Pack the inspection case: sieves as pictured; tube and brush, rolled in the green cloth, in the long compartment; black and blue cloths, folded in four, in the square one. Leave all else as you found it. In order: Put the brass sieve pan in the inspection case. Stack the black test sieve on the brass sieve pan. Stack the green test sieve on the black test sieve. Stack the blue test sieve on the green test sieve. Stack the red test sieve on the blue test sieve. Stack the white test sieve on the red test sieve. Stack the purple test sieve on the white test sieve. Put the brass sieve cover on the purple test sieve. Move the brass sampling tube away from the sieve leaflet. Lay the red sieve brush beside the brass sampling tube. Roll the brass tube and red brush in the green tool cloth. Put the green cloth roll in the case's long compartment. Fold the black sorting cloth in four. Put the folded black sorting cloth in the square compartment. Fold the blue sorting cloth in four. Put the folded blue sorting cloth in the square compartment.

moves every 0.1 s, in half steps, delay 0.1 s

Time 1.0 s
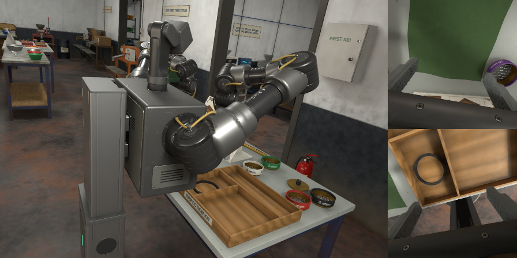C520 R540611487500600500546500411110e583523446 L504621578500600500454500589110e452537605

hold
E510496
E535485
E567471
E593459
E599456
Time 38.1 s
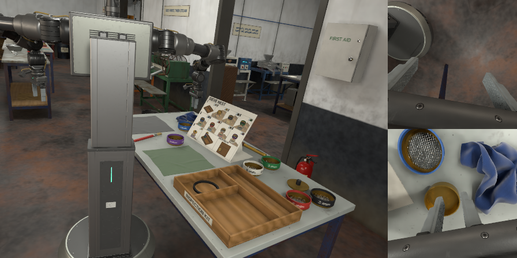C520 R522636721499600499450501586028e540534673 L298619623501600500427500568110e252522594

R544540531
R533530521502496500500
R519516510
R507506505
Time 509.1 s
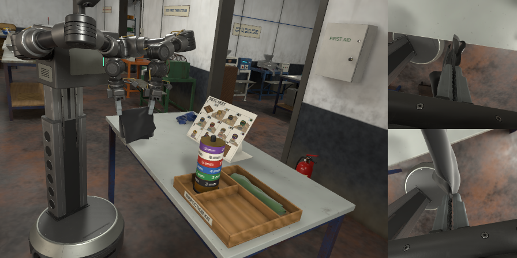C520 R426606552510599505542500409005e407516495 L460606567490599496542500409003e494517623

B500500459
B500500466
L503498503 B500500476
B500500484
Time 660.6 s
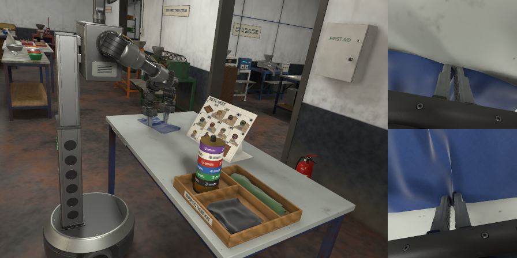C520 R446666691507599508575500434004e470572638 L469666718493599492575500433005e425566740

R500502500500500500505 L500502500500500500503
hold
R500504500500500500495 L500502500500500500495
R503504499
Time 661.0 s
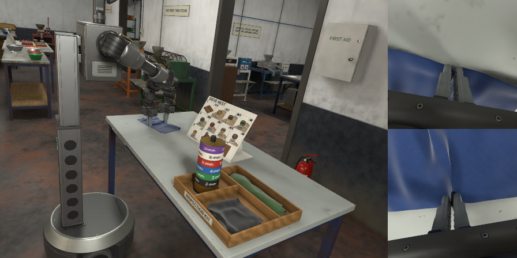C520 R446666691507599508575500434007e469572638 L469666718493599492575500433006e425566740

hold
hold
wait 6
R500500500 L502500501
R500496500 L502496501
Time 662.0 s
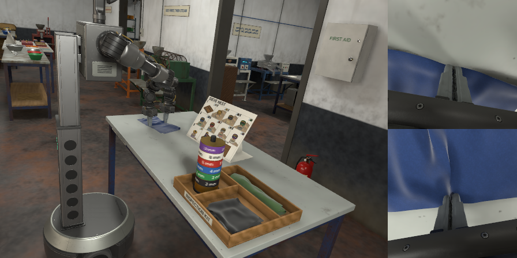C520 R446666691507599508575500434003e470572638 L469666718493599492575500433003e425566740

R502490501 L500490500
R503486499 L500484500
R501482498 L500482500
R498482499 L500482500
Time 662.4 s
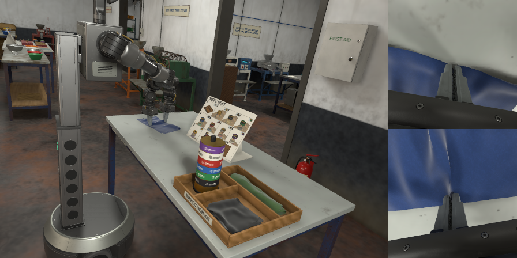C520 R446664691507599508575500434003e471571638 L469664718493599492575500433003e425565741

R500484500 L500484500
R500488500 L500486500
R500490500 L500490500
R500492500 L500494500
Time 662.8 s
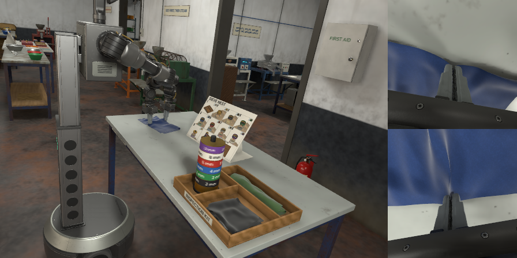C520 R446661691507599508575500434003e471570638 L470661718493599492575500433003e425563742

L500496500
hold
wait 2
R500496500 L498498499
R497492501 L498494499
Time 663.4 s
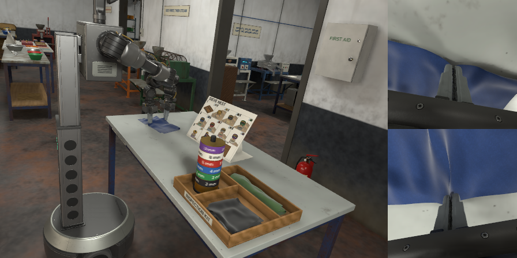C520 R446660691507599508575500434003e471569638 L470661718493599492575500433003e425563742

R497488501 L498488499
R497486501 L500486500
R499482502500502500500 L500484500500502500500
R498482504 L500484500
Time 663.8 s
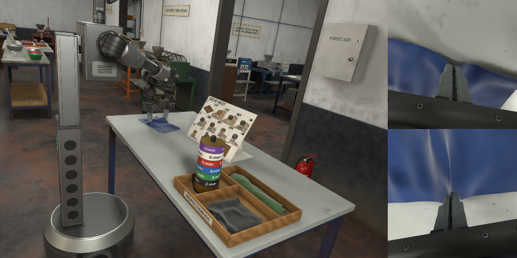C520 R446658692507599508575500434003e472568639 L469659718493599492575500433003e424562743

R496484503 L498484499
R497486501 L497488501
R500488500500502500500 L499490502500502500500
R500492500
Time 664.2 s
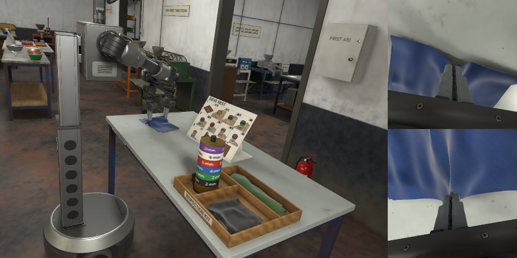C520 R446655692507599508574500433003e472567639 L469656718493599492574500433003e424560744

R500496500 L500496500
hold
hold
hold
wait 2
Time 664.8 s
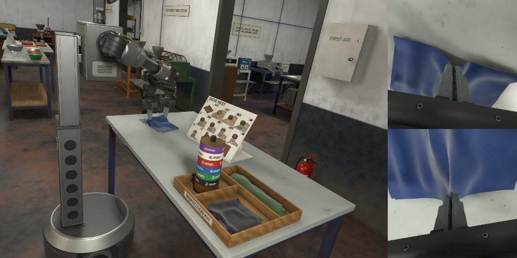C520 R446654692507599508574500432003e472566639 L469655718493599492573500432003e424560745

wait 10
R499504502
R498508504500502500510
R496510503500502500507
R496510503500504500521
R496508503
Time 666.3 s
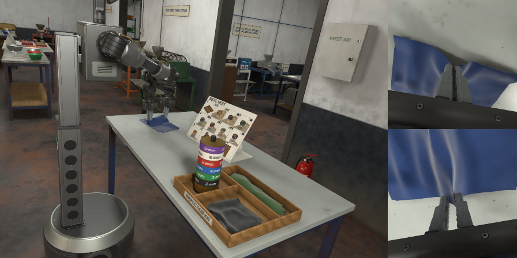C520 R445656693507599508573500432012e471567640 L469655718493599492573500432003e424560745

R496506503500502500529
R498504504500502500500
R498504504500502500518
R499504502500502500500
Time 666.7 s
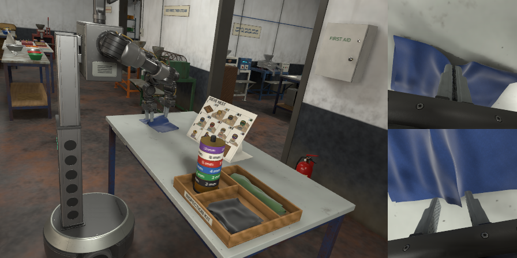C520 R445657693507599507572500430056e470568640 L469655718493599492573500432003e424560745

R497504501500502500504
R499506502500504500500
R501508503
R502512501
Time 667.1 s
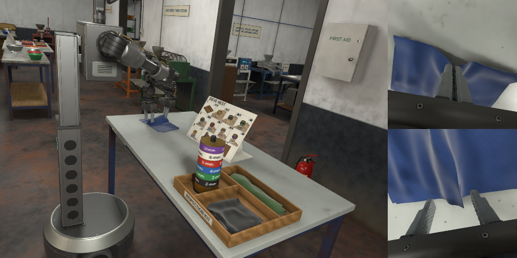C520 R445658694507600507570500429060e469569641 L469655718493599492573500432003e424560745

R501516498
R500518500
R502518501
R502516501
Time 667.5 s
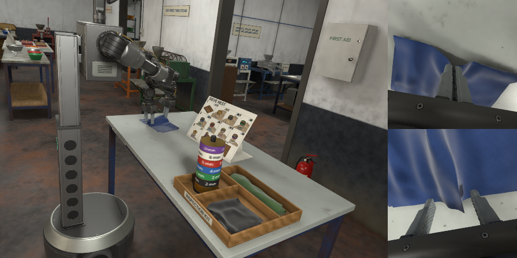C520 R445661694507600507570500429060e468570640 L469655718493599492573500432003e424560745

R500514500
R500508500
hold
R500500500
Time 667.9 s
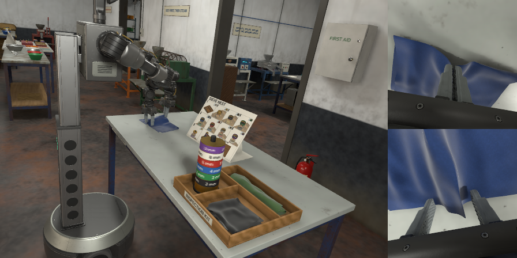C520 R445663694507599507570500429060e467571640 L469655718493599492573500432003e424560745

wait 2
R498504499500500500497
R498508499500500500495
R499508497
R499508497
R499506497500500500496
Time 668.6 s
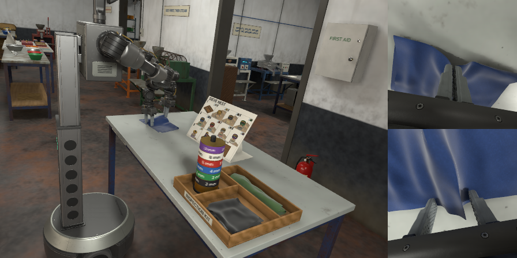C520 R445665694507600507570500429055e467572640 L469655718493599492573500432003e424560745

R498506499
hold
R498502499500500500496
hold
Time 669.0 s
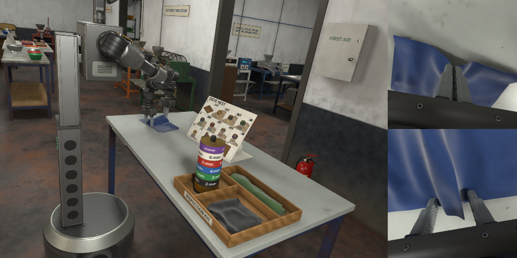C520 R445666694507600507570500429047e467573640 L469655718493599492573500432003e424560745

hold
hold
R500500500500500500496
hold
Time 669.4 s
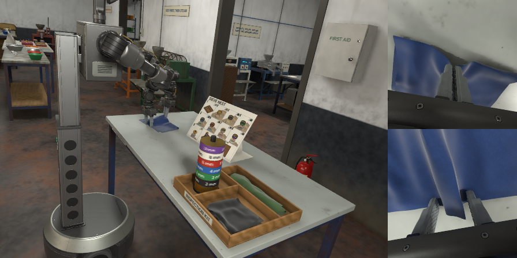C520 R444666694507599507570500429043e467573640 L469655718493599492573500432003e424560745

hold
hold
R500500500500500500496
hold
hold
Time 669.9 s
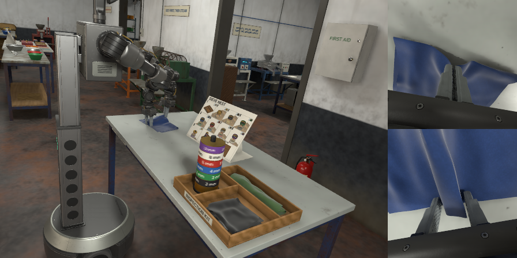C520 R444666694507600507570500429039e467573640 L469655718493599492573500432003e424560745

hold
R500500500500500500496
hold
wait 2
R500500500500500500496
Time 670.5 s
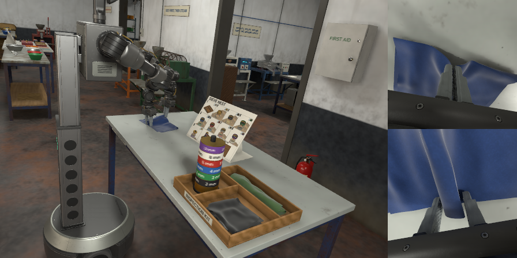C520 R444666694507600507570500429035e467573640 L469655718493599492573500432003e424560745

hold
hold
hold
R500500500500500500496
hold
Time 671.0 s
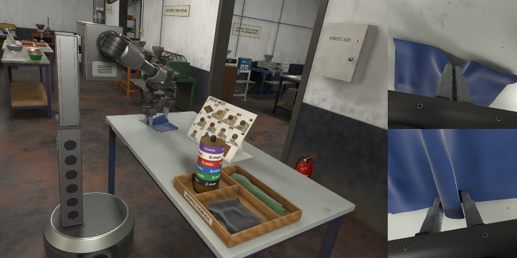C520 R444666694507600507570500429027e467573640 L469655718493599492573500432003e424560745

hold
hold
R501500498500500500496
hold
hold
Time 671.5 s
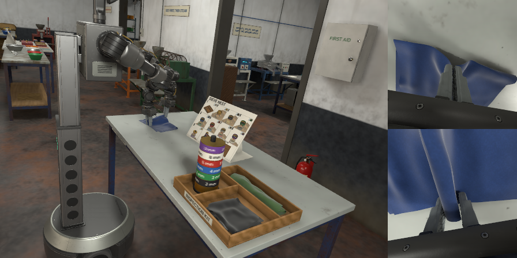C520 R445666694507600507570500429023e467573640 L469655718493599492573500432003e424560745

hold
R500500500500500500496
hold
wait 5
R498500499501500498497
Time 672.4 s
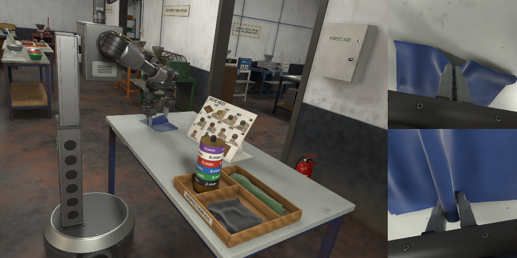C520 R445666694507600507570500429019e467573640 L469655718493599492573500432003e424560745

hold
R500500500500500500500
R500500500
R500500500500500500497
